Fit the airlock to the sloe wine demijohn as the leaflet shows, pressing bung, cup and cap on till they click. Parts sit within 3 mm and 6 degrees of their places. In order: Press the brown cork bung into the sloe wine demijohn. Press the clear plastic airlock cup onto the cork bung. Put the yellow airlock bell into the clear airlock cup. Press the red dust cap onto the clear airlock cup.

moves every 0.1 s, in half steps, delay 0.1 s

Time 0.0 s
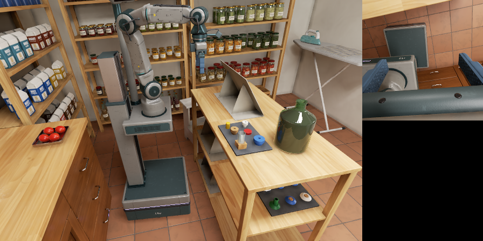C532 R519580496500600501508501400110e436526524

hold
R500496500
R500484500e500484500
R500468500e500466500
R500452500e500454500
R500444500e500454500
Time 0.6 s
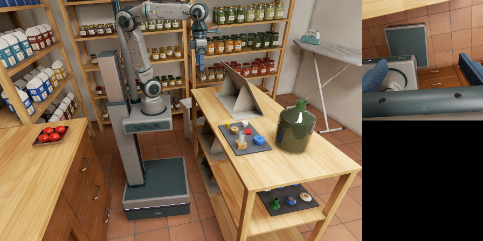C532 R519576496500600501508501400110e436523524

R500448500e500454500
R500452500e500454500
R500454500e501454502
R500454500e500456500
R500456500e500456500
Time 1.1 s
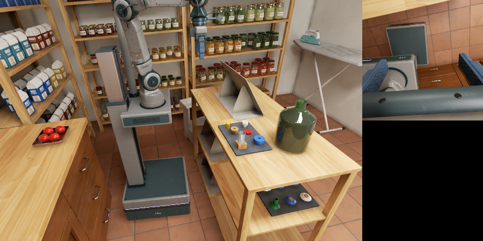C532 R518563496500600501508501400110e436511525

R500458500e500456500
R500464500e500456500
R500476500e500462500
hold
hold
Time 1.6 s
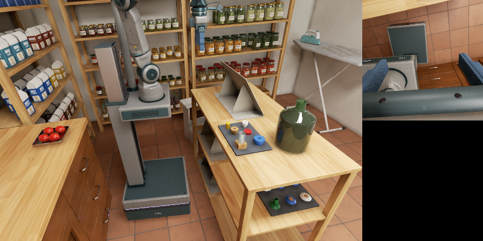C532 R519554496500600501508501400110e436500525

hold
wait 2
B500500499
B500500495
B500500488
B500500480
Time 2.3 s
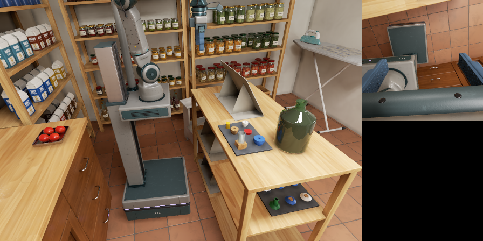C532 R518554495500600501508501400110e436500525

B500500472
B500500465
B500500458
R499500498 B500500452
B500500446
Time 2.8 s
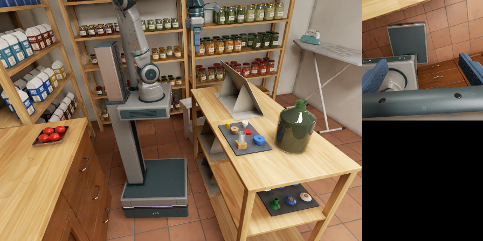C532 R514554487500600501497501400110e435500524

B500500440
B500500435
B500500430
B500500425
B500500421
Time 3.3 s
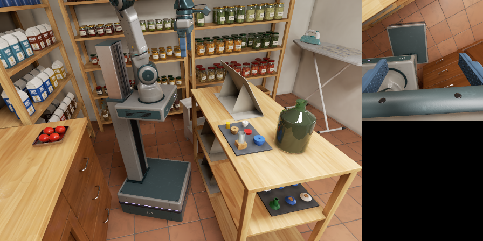C532 R501554471501600500476501403110e432500524

B500500417
B500500414
R498500499 B500500412
B500500410
B500500409
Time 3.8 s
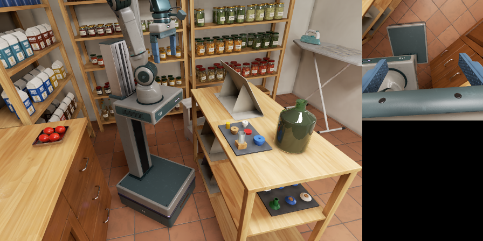C532 R479554454501600500449501414110e428500525

B500500408
B500500408
B500500409
B500500410
B500500412
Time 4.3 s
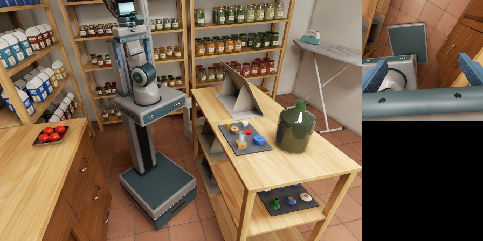C532 R450554444501600500425501434110e425500527

B500500415
B500500418
B500500422
B500500426
B500500432
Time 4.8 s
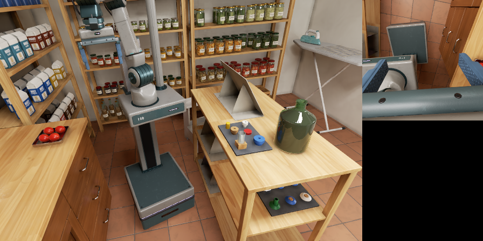C532 R422554442501600500409501459110e422500530

B500500437
R502500499 B500500442
B500500448
B500500455
B500500462
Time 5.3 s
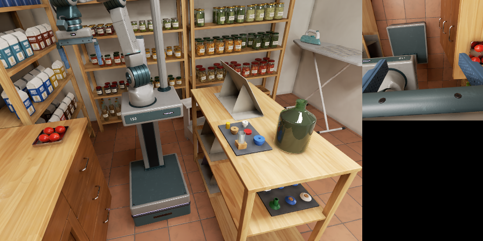C532 R402554447501600500402501480110e421500532

B500500469
B500500476
B500500483
R502498499 B500500490
B503500497
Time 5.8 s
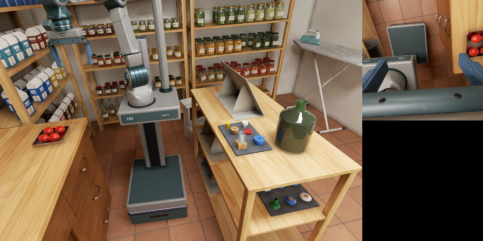C532 R393554451501600500401501490110e420500534

B511500500
B524500501
B539500501
B551500501
B559500501
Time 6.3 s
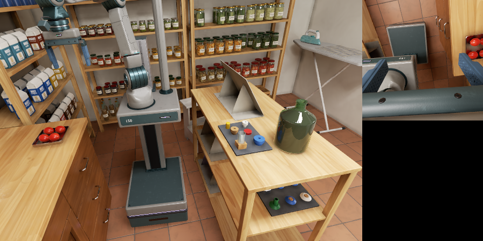C532 R393554443501600499400501491110e421500525

B564500501
B567500501
B566500501
B561500501
B553500501
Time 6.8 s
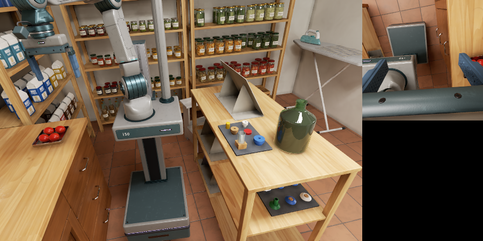C532 R397554410501600500400501490110e424500493

B542500500
R499500503 B529500500
B515500500
hold
hold
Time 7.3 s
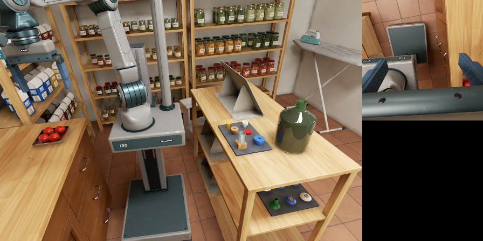C532 R399554390501600500400501490110e426500474

hold
hold
hold
B500500502
B501500507
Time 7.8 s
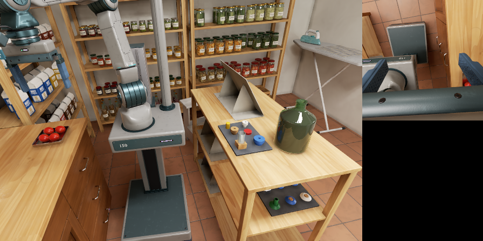C532 R398554391501600500400501490110e426500474

B502500515
B503500524
B504500532
B505500538
R502500499 B505500544
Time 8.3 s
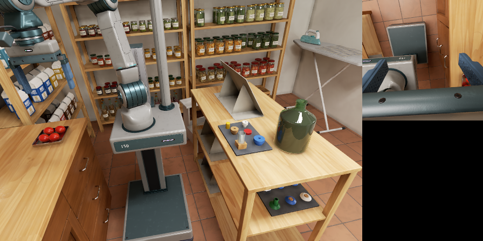C532 R404554388501600500401501485110e426500472

B506500550
B507500556
B508500562
B508501568
B508501573
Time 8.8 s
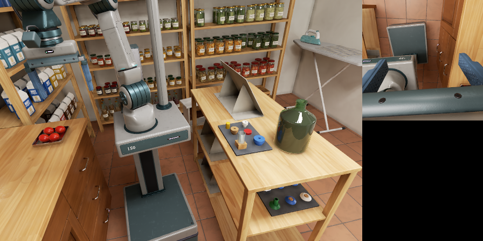C532 R421554380501600500406501467110e428500467

B509501577
B510501580
R502500500 B510501584
R502500500 B510501587
B511501589
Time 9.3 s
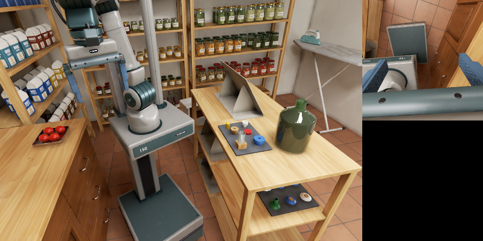C532 R449554374501600500418501443110e432500460

B511501590
B511501591
B511501592
B511501592
B511501590
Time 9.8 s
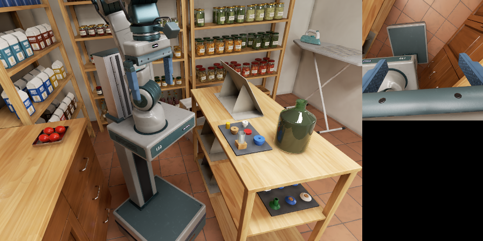C532 R482554378501600500440501420110e439500454

B511501588
B510501586
B510501584
B510501581
B509501576
